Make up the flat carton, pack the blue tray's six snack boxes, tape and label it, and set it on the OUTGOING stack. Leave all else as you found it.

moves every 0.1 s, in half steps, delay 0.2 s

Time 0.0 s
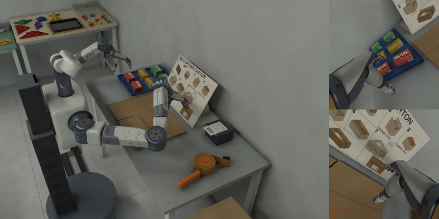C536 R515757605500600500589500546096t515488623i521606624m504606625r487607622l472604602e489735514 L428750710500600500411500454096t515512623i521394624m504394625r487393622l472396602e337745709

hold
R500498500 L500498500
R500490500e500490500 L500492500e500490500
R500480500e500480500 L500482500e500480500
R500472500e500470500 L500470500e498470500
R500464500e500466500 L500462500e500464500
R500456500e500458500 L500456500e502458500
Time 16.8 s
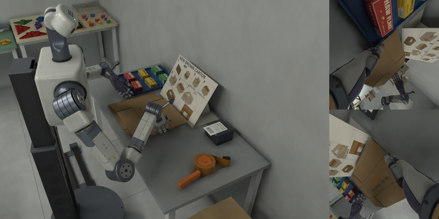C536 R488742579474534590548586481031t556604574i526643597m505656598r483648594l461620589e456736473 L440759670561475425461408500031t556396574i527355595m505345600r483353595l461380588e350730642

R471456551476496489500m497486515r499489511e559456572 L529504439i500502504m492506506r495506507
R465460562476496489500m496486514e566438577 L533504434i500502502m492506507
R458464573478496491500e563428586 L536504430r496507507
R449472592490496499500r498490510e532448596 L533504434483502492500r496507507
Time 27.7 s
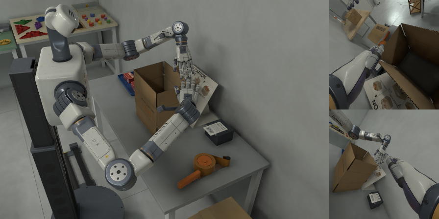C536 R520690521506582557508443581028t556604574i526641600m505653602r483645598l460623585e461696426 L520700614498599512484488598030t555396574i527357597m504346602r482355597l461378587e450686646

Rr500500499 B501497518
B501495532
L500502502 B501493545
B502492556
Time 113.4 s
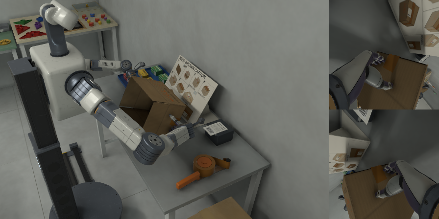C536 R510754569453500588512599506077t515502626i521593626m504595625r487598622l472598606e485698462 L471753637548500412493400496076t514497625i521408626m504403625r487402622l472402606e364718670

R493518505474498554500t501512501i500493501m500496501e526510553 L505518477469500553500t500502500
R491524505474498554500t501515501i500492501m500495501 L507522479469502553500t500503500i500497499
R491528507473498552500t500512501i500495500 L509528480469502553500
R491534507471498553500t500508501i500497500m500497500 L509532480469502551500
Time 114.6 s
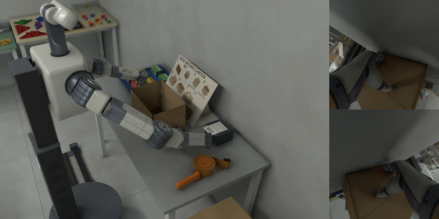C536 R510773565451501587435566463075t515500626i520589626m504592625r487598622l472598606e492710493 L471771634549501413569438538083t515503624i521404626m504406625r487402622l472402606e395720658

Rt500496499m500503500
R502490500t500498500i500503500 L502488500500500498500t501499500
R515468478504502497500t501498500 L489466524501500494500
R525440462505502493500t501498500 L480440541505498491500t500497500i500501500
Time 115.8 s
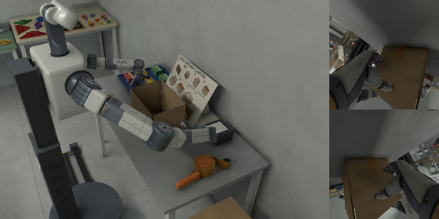C536 R514758558452500588439572466076t515503626i521592626m504595625r487598622l472598606e493701480 L467756642549500413564432536085t515504625i521403626m504403626r487402622l472402606e384715668

R504480489539472462500t500474490i500527486m500526488r500525488l498524481 L467508523525520478500t500497500m500504500r500504500
R504474487546464455500t499474484i500526483m500524485r500524485 L458510530530524473500t500497500i500503500m500504500r500504500l500503501
R504472487548460453500t500483487 L456508533530526473500
R504472487548458453500t498490491m500509494r500508493l499505494 L455508535528526474500t500497500
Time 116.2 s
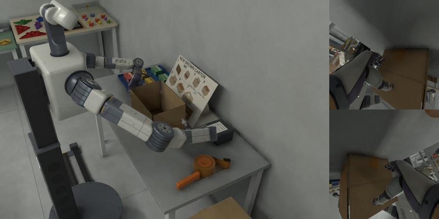C536 R514755556440495580457587474096t515477618i521618616m504618617r487618614l471617592e493700479 L462757645541505409559422522078t515500625i521407626m504407626r487406622l472405607e380713671

R504472487546458453500t500493493i500502498m500504497 L457506537528528472500
R504472487546458455500t500498497e502480488 L457506539528528472500t500488500i500506500m500504499
R502470488546456453500 L457502541528530472500t500498500i500501500m500501500
R502470488546456453500 L460500542528530472500t500488500i500506500m500503500
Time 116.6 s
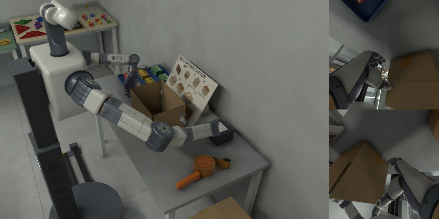C536 R514749553418496557494600498096t514464607i521630607m504630609r487630605l469625584e493698477 L453759652525518405543410495072t515497625i521410626m504410626r487409622l472408608e372709675

R502470490544456453500 L462498544526530472500t500506499i500497499m500497500l501502501
R502470490544456453500 L466498545526528474500
R502472490542456453500 L470496545526528474500i500496500
R500472488542454453500 L474496542529530476500l500499500
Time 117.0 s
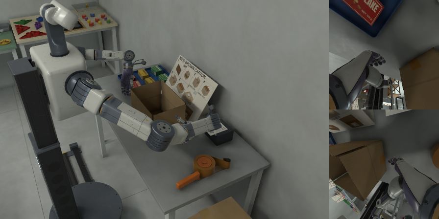C536 R514743549405516526525590537096t515464606i521630607m504631608r487630604l469625583e493695474 L443760662509535407518407467068t515494625i521411625m504410625r487409622l473409608e363705678

R500470488541454451500 L477496538531530475500
R500470488541454451500 L483496533531530477500e467472511
R498472486541454451500 L486498528533528479500
R498472484540452454500 L489498524536528483500
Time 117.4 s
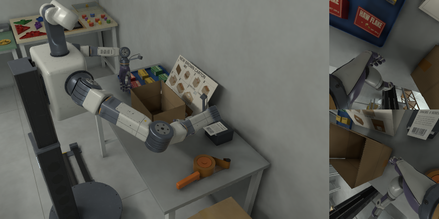C536 R515739546409541506535567566096t515464606i521630607m504631608r487630604l469625583e492692469 L438760670498551414495414450072t515497624i521410626m504409625r487409622l472408608e356700681

R497470482539452452500e487478466 L490498518536528483500
R497468482539454452500 L494498515536528485500
R495468479539454452500 L494500513536526487500
R494468475539454452500 L495500509538526486500
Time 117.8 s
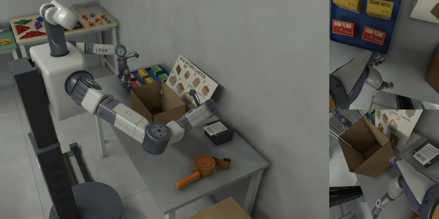C536 R515733542432573494523530593096t515464606i521630607m504631608r487630604l469625583e489688462 L436760676489573433470433432072t515497624i521410626m504409625r487409622l472408608e351696682

R494464471539454450500 L497500507540526486500
R491460467539454450500 L496500503539526488500
R488454461539454450500 L496500503539526490500
R486446458539456448500 L498502502541526492500
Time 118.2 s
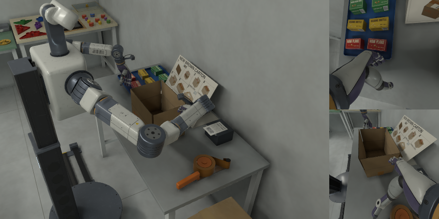C536 R515728537459591498500502600096t515464606i521630607m504631608r487630604l469625583e482683452 L435761678487588455454454424072t515497624i521410626m504409625r487409622l472408608e346694682

R484442460533460451500 L498500502537522492500
R488460475522474468500 L498500500523514495500
L500500500510506499500
L502502502
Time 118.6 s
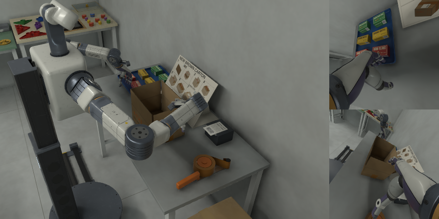C536 R513717530492599514468484593096t515464606i521630607m504631608r487630604l469625583e473671441 L434761680487598482438478424072t515497624i521410626m504409625r487409622l472408608e344694682

hold
hold
hold
L498500498
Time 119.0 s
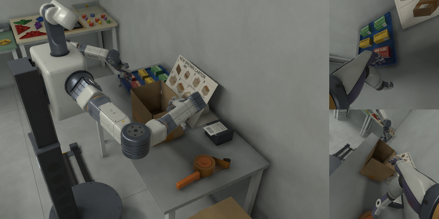C536 R513717530493598516465483592096t515464606i521630607m504631608r487630604l469625583e473671441 L435761680487598484437479425072t515497624i521410626m504409625r487409622l472408608e344694682

R500500498 L498500498
R500500498
hold
hold
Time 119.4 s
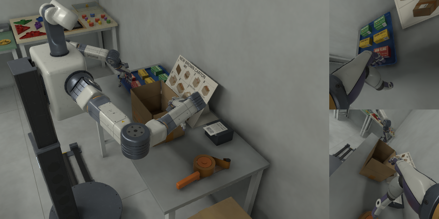C536 R513716529493598516466483592096t515464606i521630607m504631608r487630604l469625583e473671441 L434761680487598484437479425072t515497624i521410626m504409625r487409622l472408608e344694682

hold
hold
B500503498
B501511490
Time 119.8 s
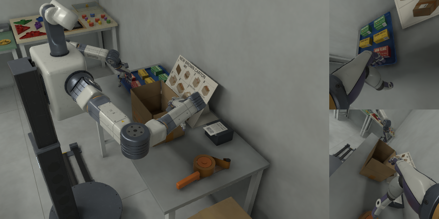C536 R513716529493598516466483592096t515464606i521630607m504631608r487630604l469625583e473671441 L434761680487598484437479425072t515497624i521410626m504409625r487409622l472408608e344694682

B502523478
B503536466
B503547457
B502556449
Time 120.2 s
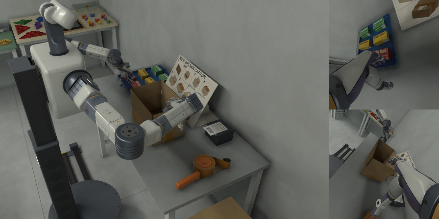C536 R506717528494598517472482594096t515464606i521630607m504631608r487630604l469625583e463671443 L439761684486598486432480429072t515497624i521410626m504409625r487409622l472408608e347694691

B500562444
B498566440
B495567439
B491564441
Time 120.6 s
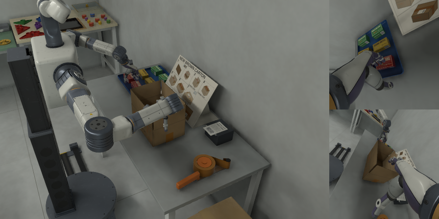C536 R488716530497598517489482598096t515464606i521630607m504631608r487630604l469625583e433671452 L447761695483598488421479442072t515497624i521410626m504409625r487409622l472408608e358694715

B489558445
B489552450
B490541460
B491531469
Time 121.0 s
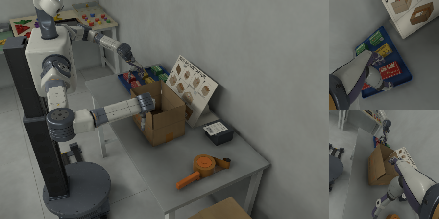C536 R469716532500599517502483598096t515464606i521630607m504631608r487630604l469625583e399671465 L452761701482598490414479453072t515497624i521410626m504409625r487409622l472408608e369694736

B493519481
B497508492
hold
hold
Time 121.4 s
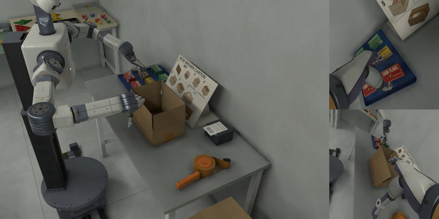C536 R460716533501599517509483598096t515464606i521630607m504631608r487630604l469625583e386671471 L454761703481598491411479459072t515497624i521410626m504409625r487409622l472408608e373694744

hold
hold
hold
L488540504500504500500 B500500500
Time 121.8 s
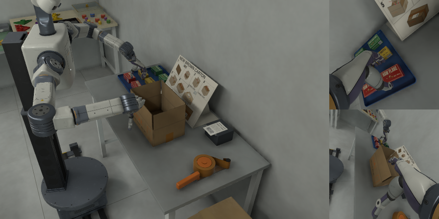C536 R461716533501598517509483598096t515464606i521630607m504631608r487630604l469625583e387671470 L454761702481598491411479459072t515497624i521410626m504409625r487409622l472408608e373694743

L482580503500508500500
L484590502
L492570501t500493500i500504500m500505500r500504500l500505501
L498544502
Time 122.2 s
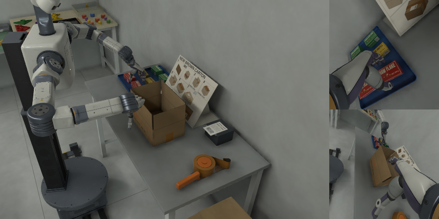C536 R461717533501598517509483598096t515464606i521630607m504631608r487630604l469625583e387671470 L452775703481598492410479462072t515497624i521410626m504409625r487409622l473408608e372697742

L500524500i500504500m500505500r500504500l500506501
L500508500t500495500i500504500m500505500r500505500l500505500
L500502500500502500500t500495500i500504500m500505500
Li500504500m500505500r500505500l500504500
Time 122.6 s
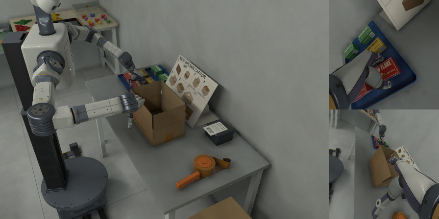C536 R461716533501598517509483598096t515464606i521630607m504631608r487630604l469625583e387671470 L452780703481598492410479462058t515489624i521416626m504416625r488415622l473417609e372700741

Lt500496500i500505500m500505500r500505500l500504500
Lt500501500m500499500r500505500l500504500
Lt500495500i500501500m500501500r500504500l500501500
Lt500486499i500504500m500502500r500502499
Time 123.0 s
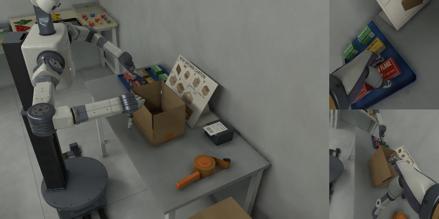C536 R461716533501598517509483598096t515464606i521630607m504631608r487630604l469625583e387671470 L452780703481598492409479463055t515489624i521419626m504418625r488420622l473421609e372700741

Lt501477497i500508499m500506499r500502499
Lt501478497i500510499r500503499
Lt500478496i500513498m500508498l500502500
hold
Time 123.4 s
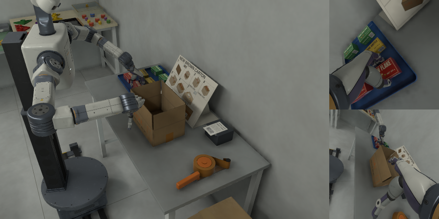C536 R461716533501598517509483598096t515464606i521630607m504631608r487630604l469625583e387671470 L452780703481598492409479463051t516485624i521419626m504419625r487420621l472420609e372700741

Lm500508499l500502500
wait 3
L502500500
hold
hold
L500452500
L501406496497502496500
L513390478488520475500
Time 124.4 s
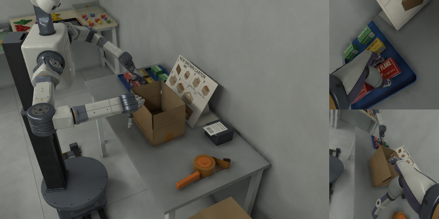C536 R461717533501598517509483598096t515464606i521630607m504631608r487630604l469625583e387671470 L452777703481598492410479463051t516485624i521419625m504419625r487420621l472423609e372699742

L523408452479538457500
L540424427478548449500
L555434409483548452500e506498499
L566438399488546459500e535516489
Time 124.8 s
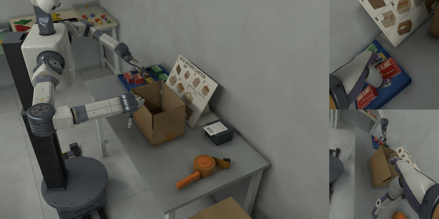C536 R460716533501598517509483598096t515464606i521630607m504631608r487630604l469625583e387671470 L459756692506598482401504489051t516485624i521419625m504419625r487420621l472423609e366691746

L572436400493546467500e554518484
L574430410498544474500
L577420416503544481500
L576408426511544490500
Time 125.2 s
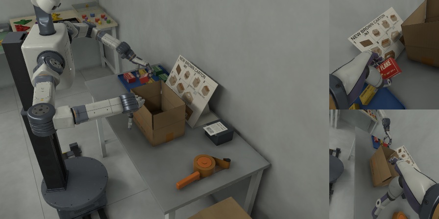C536 R461717533501599517509483598096t515464606i521630607m504631608r487630604l469625583e387671470 L472744674519595474404523517051t516485624i521419625m504419625r487420621l472423609e376694743

L573402433516544500500
L567396432524546511500
L558396425527546518500
L546406404530544522500
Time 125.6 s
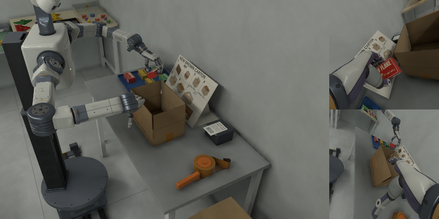C536 R461716533501599517509483598096t515464606i521630607m504631608r487630604l469625583e387671470 L487725660512597480415520548051t516485624i521419625m504419625r487420621l472423609e398688735

L535428384528542522500
L523456369525536519500e611446378
L514478362522530515500t499478496r501503500
L506500360520526509500
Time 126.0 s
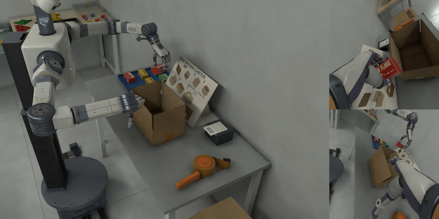C536 R461717533501599517509483598096t515464606i521630607m504631608r487630604l469625583e387671470 L494710638493600498432497573051t516485624i521419625m504419625r487420621l472423609e424677713

L500522361517524506500
L496548375514526502500
L494574394514528500500
L497602440510518499500e509538438
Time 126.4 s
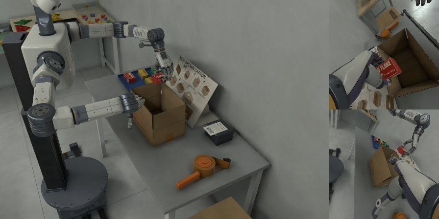C536 R461716533501599517509483598096t515464606i521630607m504631608r487630604l469625583e387671470 L494714610489599513447483583051t515485625i521419625m504419625r488420622l472422609e436674687

L499620478e498550474
L500632502e491562493
L501634504e487568492
L500632502e486568486
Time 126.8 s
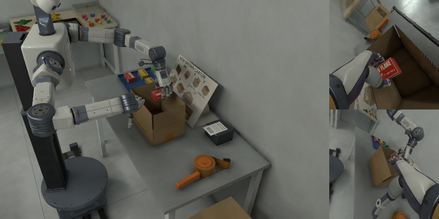C536 R461716533501598517509483598096t515464606i521630607m504631608r487630604l469625583e387671470 L494737603490598519454479586051t515485625i521419625m504419625r488420622l472422609e436683678

L500632500e483564480
L500630500e482562472
L500622500e481558464
L500594502e485546468
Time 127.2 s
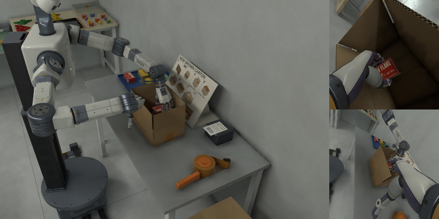C536 R461716533501598517509483598096t515464606i521630607m504631608r487630604l469625583e387671470 L494767603490598518454479586051t515485625i521419625m504419625r488420622l472422609e433697673

L498566500t500483497i500509499m500506499r500502500e488530475
L500534500t500494500i500503500m500502500r500501500
Lt500501500i500499500m500499500r500499500l500499500
L500500500t500503500i500497500m500497500r500497500l500496500
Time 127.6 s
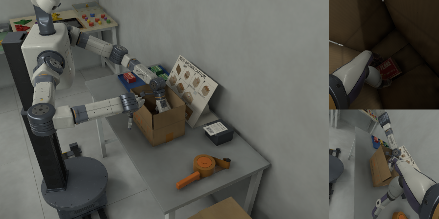C536 R461716533501599517509483598096t515464606i521630607m504631608r487630604l469625583e387671470 L493779603490598518454479586052t515486625i521419625m504419626r488420622l472422609e430704668

Lt500504500i500495500m500495500r500495500l500495500
Ll500496500
Lt500503500i500499500m500499500l500494500
hold
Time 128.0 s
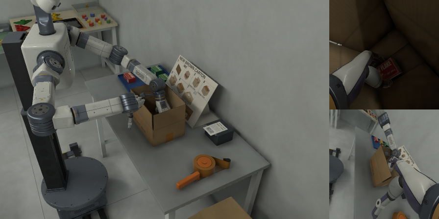C536 R461716533501598517509483598096t515464606i521630607m504631608r487630604l469625583e387671470 L493779603491598518454480586061t515491625i521414625m504414626r488415622l472414610e430704668

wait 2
L500472500
L500442500
L502410500
L500394500
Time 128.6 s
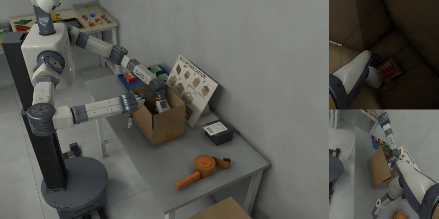C536 R461717533501598517509483598096t515464606i521630607m504631608r487630604l469625583e387671470 L493776603491598518454480586061t515491625i521415625m504415626r488415622l472413609e431701670

L500382500e519442532
L500384500e518438526
L500382500e515438520
L500382500e512442512
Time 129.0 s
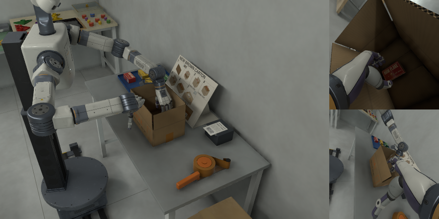C536 R461717533501598517509483598096t515464606i521630607m504631608r487630604l469625583e387671470 L494754603491598518454480586061t515491625i521415625m504415626r488415622l472413609e435691677

L500382500e511444506
L499386508498496500500t500503500i500497500m500497500r500497500l500497499e507444517
L495400545483478494500
L491422590468460491500i500498500
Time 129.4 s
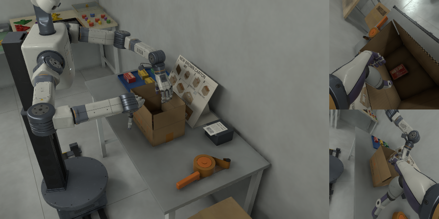C536 R461717533501598517509483598096t515464606i521630607m504631608r487630604l469625583e387671470 L494727603491598517453480586063t515492625i521414625m504414626r488414622l472412609e437679680

L487456629464454491500l500499500
L485486642469456493500
L483512644471458496500e408532633
L484526636476460500500e404524615
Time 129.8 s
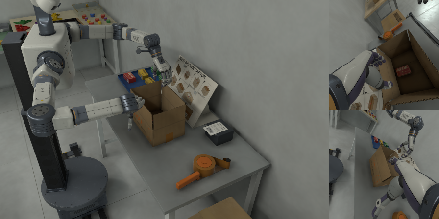C536 R461716533501598517509483598096t515464606i521630607m504631608r487630604l469625583e387671470 L492716621495600496432499573067t515494625i521412625m504412626r488412622l472410609e426681709

L484540636478458503500
L481548630481458507500
L479562629485456508500
L480570622490452512500
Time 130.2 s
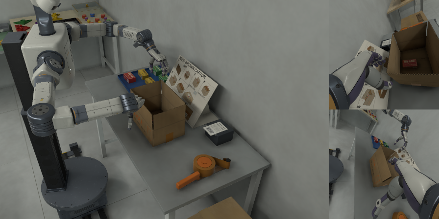C536 R461717533501598517509482598096t515464606i521630607m504631608r487630604l469625583e387671470 L489722649500598478413510549067t515494625i521412625m504412626r488412622l472410609e406686730

L479578614494450515500
L478584608500448516500
L477584606509448517500e457502521
L478582608515446518500
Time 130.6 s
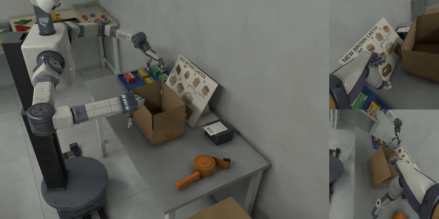C536 R461716533501598517509483598096t515464606i521630607m504631608r487630604l469625583e387671470 L484736673500596472401505516067t515494625i521412625m504412626r488412622l472410609e390689738

L479574614521446517500
L479568616525448517500
L481558618528450512500
L482550612530454510500
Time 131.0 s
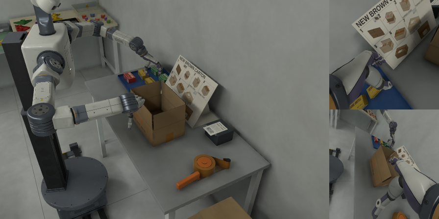C536 R461716533501598517509483598096t515464606i521630607m504631608r487630604l469625583e387671470 L479754700497599484404493474067t515494625i521412625m504412626r488412622l472410609e385690741

L488530572519470507500
L496512529508488503500
hold
hold
